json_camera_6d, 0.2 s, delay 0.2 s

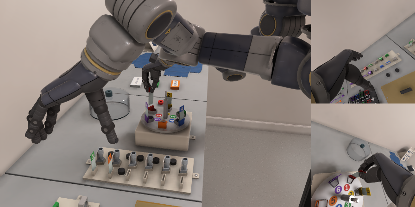R -19 -56 1089, -5 88 47, -72 -36 59, 0, tips 15 40 124, 24 53 125, 6 53 125, -10 42 56, -22 41 51. L -129 50 466, -1 90 44, 98 9 -16, 96, tips 15 12 123, 21 -106 124, 4 -106 125, -13 -107 122, -28 -104 102. Base. Camera 612, 1 -90 -44
{"right": {"position": [-0.019, -0.056, 1.089], "rotation": [-0.687, 0.313, -0.656, -0.725, -0.360, 0.588], "gripper": 0.000, "thumb": [0.015, 0.040, 0.124], "index": [0.024, 0.053, 0.125], "middle": [0.006, 0.053, 0.125], "ring": [-0.010, 0.042, 0.056], "little": [-0.022, 0.041, 0.051]}, "left": {"position": [-0.129, 0.050, 0.466], "rotation": [0.182, -0.433, 0.883, 0.983, 0.090, -0.159], "gripper": 0.096, "thumb": [0.015, 0.012, 0.123], "index": [0.021, -0.106, 0.124], "middle": [0.004, -0.106, 0.125], "ring": [-0.013, -0.107, 0.122], "little": [-0.028, -0.104, 0.102]}, "base": [0.000, 0.000, 0.000]}

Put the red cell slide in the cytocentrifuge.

{"right": {"position": [-0.019, -0.049, 1.091], "rotation": [-0.661, 0.313, -0.682, -0.747, -0.352, 0.563], "gripper": 0.000, "thumb": [0.016, 0.052, 0.120], "index": [0.022, 0.047, 0.123], "middle": [0.006, 0.047, 0.122], "ring": [-0.010, 0.042, 0.056], "little": [-0.021, 0.041, 0.051]}, "left": {"position": [-0.129, 0.050, 0.466], "rotation": [0.182, -0.433, 0.883, 0.983, 0.091, -0.159], "gripper": 0.096, "thumb": [0.015, 0.012, 0.123], "index": [0.021, -0.106, 0.124], "middle": [0.004, -0.106, 0.125], "ring": [-0.013, -0.107, 0.122], "little": [-0.028, -0.104, 0.102]}, "base": [0.000, 0.000, 0.000]}
